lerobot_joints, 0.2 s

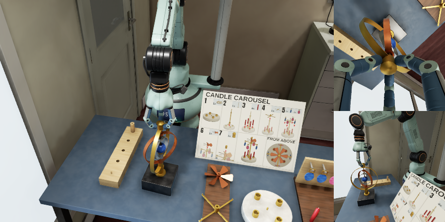R joints -3 19 92 0 66 -6, 500 26 1138, -1 1 -100, 99 14 -1, 26, tips 0 -23 145, 16 9 146, -19 11 145. Torso joints 320. Base. Camera 1247 172 1769, -79 -13 -60, -17 98 1
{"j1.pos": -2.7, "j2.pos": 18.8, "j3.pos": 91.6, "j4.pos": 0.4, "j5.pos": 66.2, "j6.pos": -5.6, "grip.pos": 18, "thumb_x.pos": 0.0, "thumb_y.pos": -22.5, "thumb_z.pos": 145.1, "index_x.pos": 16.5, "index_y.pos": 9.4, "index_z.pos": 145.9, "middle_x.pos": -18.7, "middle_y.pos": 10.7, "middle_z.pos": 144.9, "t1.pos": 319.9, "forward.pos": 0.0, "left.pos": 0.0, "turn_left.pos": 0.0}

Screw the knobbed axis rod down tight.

{"j1.pos": -2.6, "j2.pos": 19.1, "j3.pos": 92.2, "j4.pos": 0.4, "j5.pos": 65.4, "j6.pos": -5.7, "grip.pos": 5, "thumb_x.pos": 0.0, "thumb_y.pos": -5.0, "thumb_z.pos": 137.3, "index_x.pos": -6.9, "index_y.pos": -4.2, "index_z.pos": 130.5, "middle_x.pos": 3.1, "middle_y.pos": -2.0, "middle_z.pos": 131.9, "t1.pos": 319.9, "forward.pos": -0.1, "left.pos": 0.0, "turn_left.pos": 0.0}
